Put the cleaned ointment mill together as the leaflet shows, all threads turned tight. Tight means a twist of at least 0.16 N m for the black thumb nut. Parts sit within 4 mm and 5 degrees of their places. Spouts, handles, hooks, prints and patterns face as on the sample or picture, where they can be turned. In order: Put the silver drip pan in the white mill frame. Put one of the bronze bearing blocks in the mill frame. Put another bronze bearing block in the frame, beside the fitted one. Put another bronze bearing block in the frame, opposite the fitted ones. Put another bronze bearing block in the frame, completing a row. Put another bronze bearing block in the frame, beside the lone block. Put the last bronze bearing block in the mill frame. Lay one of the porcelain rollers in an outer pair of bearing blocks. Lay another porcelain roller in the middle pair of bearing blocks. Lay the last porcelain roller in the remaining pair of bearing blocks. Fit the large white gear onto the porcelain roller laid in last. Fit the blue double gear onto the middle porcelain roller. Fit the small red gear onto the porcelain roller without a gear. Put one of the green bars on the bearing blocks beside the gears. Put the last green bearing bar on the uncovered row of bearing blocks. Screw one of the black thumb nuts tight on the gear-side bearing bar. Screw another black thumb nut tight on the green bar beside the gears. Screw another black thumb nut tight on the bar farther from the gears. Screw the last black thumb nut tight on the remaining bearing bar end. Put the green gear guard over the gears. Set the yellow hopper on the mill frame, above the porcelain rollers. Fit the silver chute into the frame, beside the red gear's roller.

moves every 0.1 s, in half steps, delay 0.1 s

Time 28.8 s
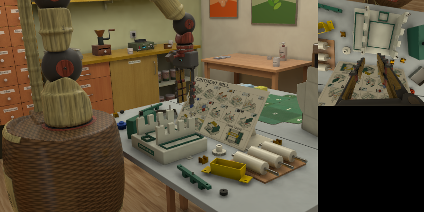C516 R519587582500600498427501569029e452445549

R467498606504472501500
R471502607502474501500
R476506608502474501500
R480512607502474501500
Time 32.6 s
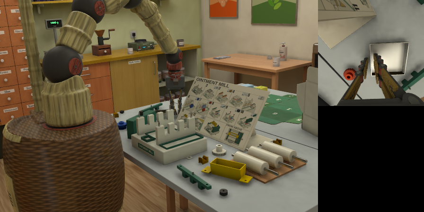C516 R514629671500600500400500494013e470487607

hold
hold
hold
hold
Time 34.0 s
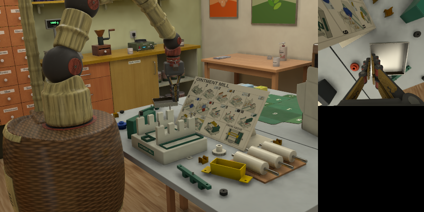C516 R513608664501600501401501486002e465472597

R496434404498484500500
R495442397498486500500
R494450393498486500500
R495460390499484502500
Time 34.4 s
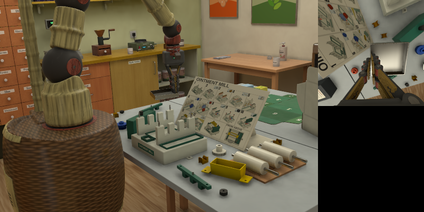C516 R513593642501600501404501473002e458455577

R497466390498484500500
R497472388496486501500
R496476384496486501500
R495484382498484500500
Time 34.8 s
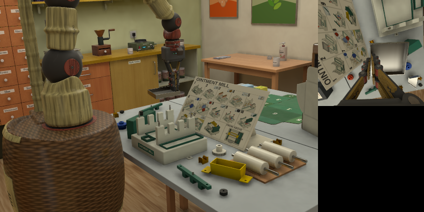C516 R512586618501600501407501462002e452447562

R495492382498484500500
R496502384498486500500
R494512386498486500500
R495528399496486501500
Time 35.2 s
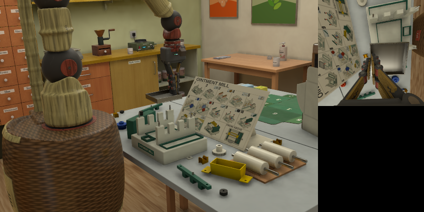C516 R511586594501600501412501452002e447444550

R497540417496488501500
R498544447498490500500
R498540474498494500500
R500524490
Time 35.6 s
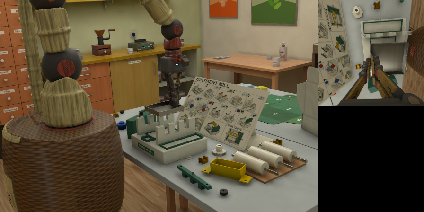C516 R510593580500600501416501446002e449445548

hold
hold
R497496497
hold
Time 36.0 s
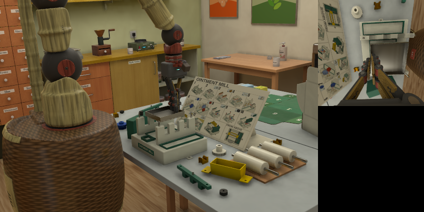C516 R510596579500600500417500445002e451446549

hold
R500498498
hold
R500498498
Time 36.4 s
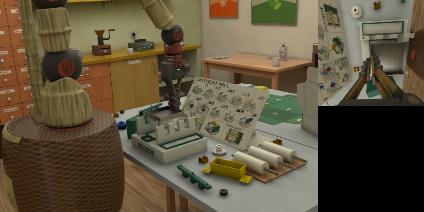C516 R510597579500600500417500445002e451446549

hold
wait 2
R498514499
R497532497
R499544496
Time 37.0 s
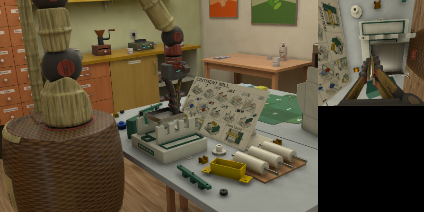C516 R510600579500600500417500445002e454448550

R500544498
R498546499
R500542498
R499532496
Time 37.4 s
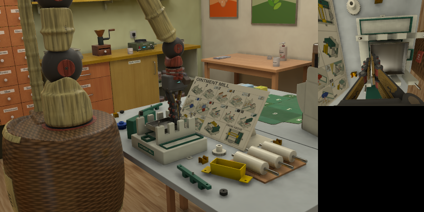C516 R510610579500600500417500445002e459451553

R500520498
R500514498
R498512499
R500506498
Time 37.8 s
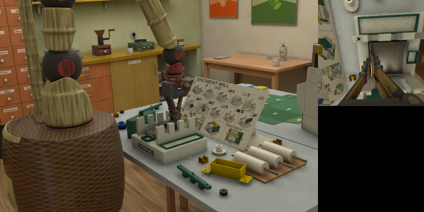C516 R510615579500600500417500445002e464455555

R500500498
hold
hold
R500498498502500500514
hold
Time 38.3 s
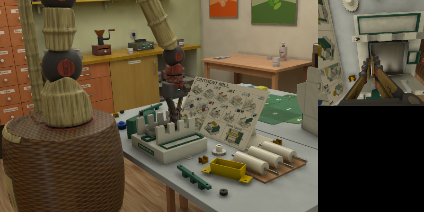C516 R510615579500600500417500445002e464455555

hold
hold
hold
hold
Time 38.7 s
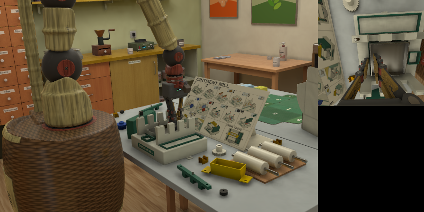C516 R510616579500600500417500445020e464455555

hold
hold
R498476499
R500454500500504500514
R512454506500516500500
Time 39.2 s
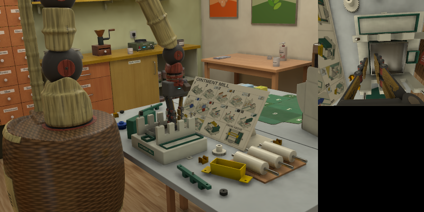C516 R510611579500600501416501446020e461453554

R522468513500530500500
R532480521500536500500
R534488525500538500500
R533492527500538500500
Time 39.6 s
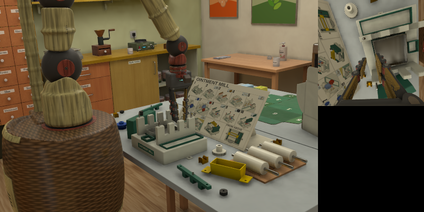C516 R515607583501600500407501465033e461452554

R531494530500538500500
R528496531500538500500
R525498535502538500500
R517500539502536500500
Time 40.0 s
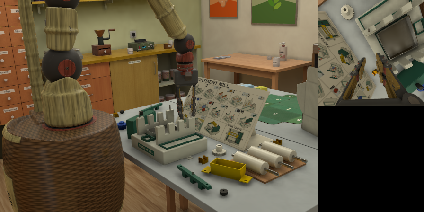C516 R523606591500600500400500496034e466455559

R511502540500536500500
R501504541500538500500
R495506542502538500500
R486510538502538500500
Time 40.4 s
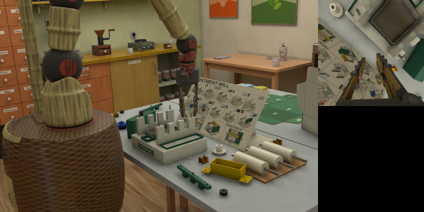C516 R524608600500600500403500524034e468457564

R482510537502538500500
R478512536500538500500
R477514532500536500500
R474518529502536500500
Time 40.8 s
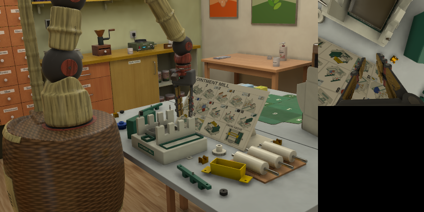C516 R520611608500600499412501547034e467459568

R473520527502538500500
R474524522502538501500
R482526519502534500500
R488526511500526500500
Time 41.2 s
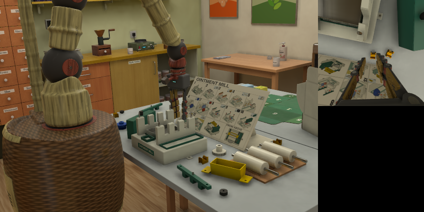C516 R515617614501600500430501572034e467463574

R493520504500518500500
hold
hold
R500496498
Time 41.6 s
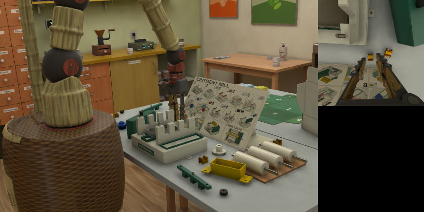C516 R514620615501600500436501577034e468464576

hold
R500500498
R501510498
R501524496
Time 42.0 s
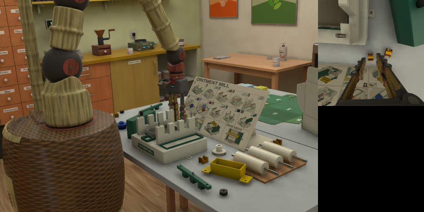C516 R514621615501600500436501577034e468464576

R501530498
R500526498502500500475
R497520497
R497514497500500500500
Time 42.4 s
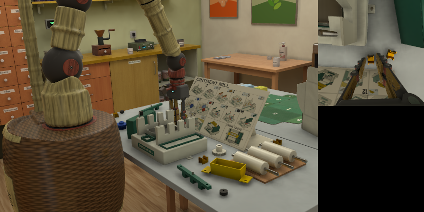C516 R514627615500600500436500577034e471468578

R500506498
hold
hold
hold
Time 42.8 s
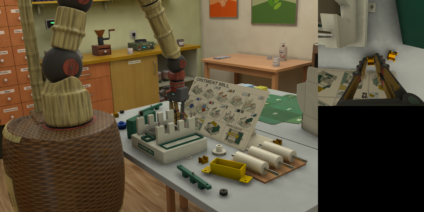C516 R514629615500600500436500577020e472470579

hold
hold
R500478498
R496454499
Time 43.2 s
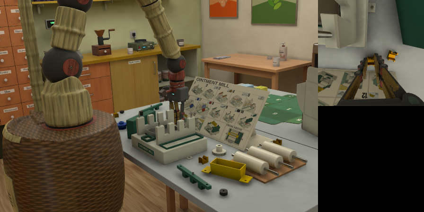C516 R514628614500600500436500577019e472469578

R481430498500504500500
R464420496
R450418497500504500500
R439422492500506502500
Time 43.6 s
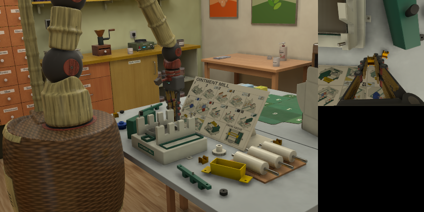C516 R509614614501600500438501578019e465461574

R436426480500506502500
R440430464500506502500
R462438441499506502500
R484450424499504502500
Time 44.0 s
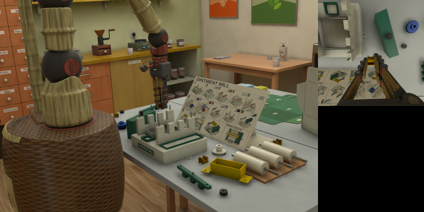C516 R496598607501600500442500581019e447448561

R507468422500504502500
R519486430498504500500
R517504451498504500500
R510514471
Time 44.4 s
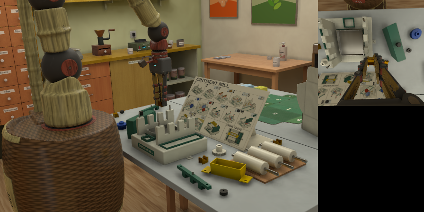C516 R498595593500600501444499583019e445445553

R503512485
hold
hold
hold
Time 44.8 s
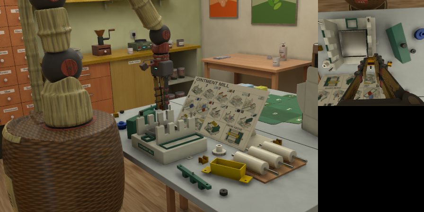C516 R499597592500600500444500583019e446445553

hold
R501498498
R501502498
R500506498
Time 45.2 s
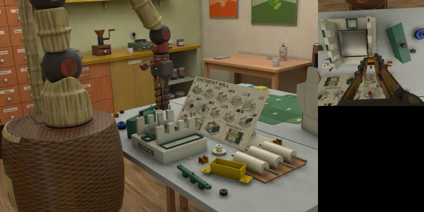C516 R499597592500600500444500583019e446445553

R499506496
R499506496
R499508496
R500508498
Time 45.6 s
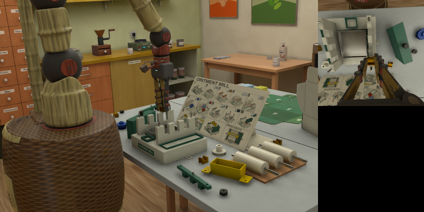C516 R499599592500600500444500583019e448447554

R500506498
R500508498
R500508498
R500506498
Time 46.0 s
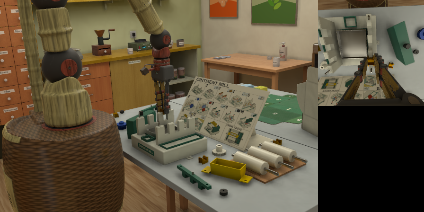C516 R499601592500600500444500583019e449447555

R500506498
R499508496
R499508496
R500506498
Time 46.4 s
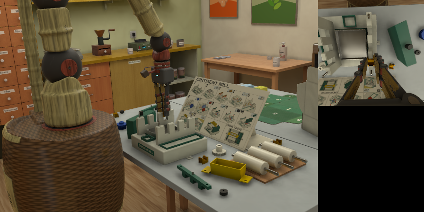C516 R499604592500600500444500583019e451449556

R498506499498500500500
R498506499
R500508498
R499508496
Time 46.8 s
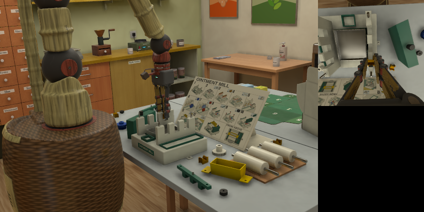C516 R499606592500600499444501583019e452449557

R499508496
R500506498
hold
hold
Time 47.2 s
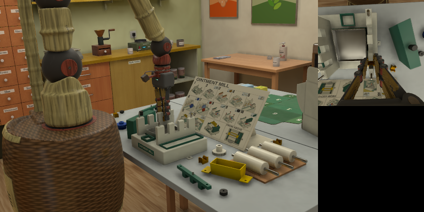C516 R499608592500600499444501583019e453451558

R500498498502500500514
hold
R500498498500500500500
hold
R500498498
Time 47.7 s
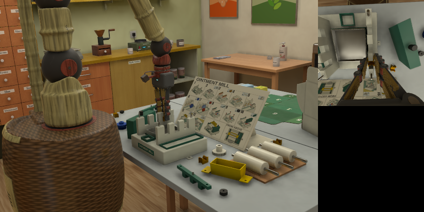C516 R499608592500600500444500583024e453451558

hold
hold
hold
R498472499
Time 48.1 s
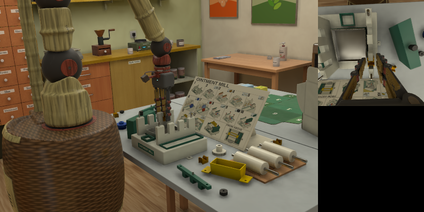C516 R499608592500600500444500583034e454451558

R498444499
R499414502500504500500
R499404513500508500500
R503430547500512500500
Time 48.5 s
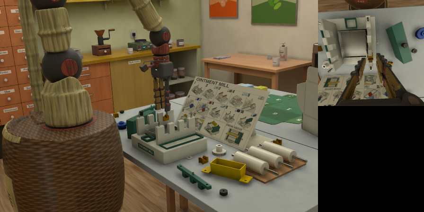C516 R499595593500600500446500584034e447446554

R505472577500514500500
R507522591500514500500
R506556587500514502500
R503578575500514502500
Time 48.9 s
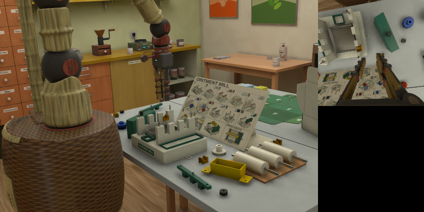C516 R500593609501600499454501589034e446446558

R503584567502514500500
R502584553
R501580539504504499500
R501566522
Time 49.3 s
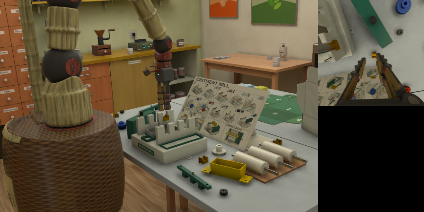C516 R501611622500600499461501592034e457457575

R500548510
R499524502
hold
hold
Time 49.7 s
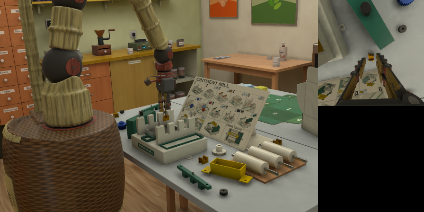C516 R501620625500600500462500593034e462464581

hold
R500512498
R500526498
R500530498
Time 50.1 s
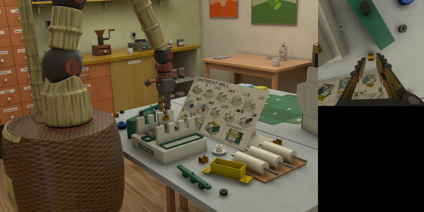C516 R501622625500600500462500593034e462464581

R500526498500500500475
R499520496
R499514496
R500506498
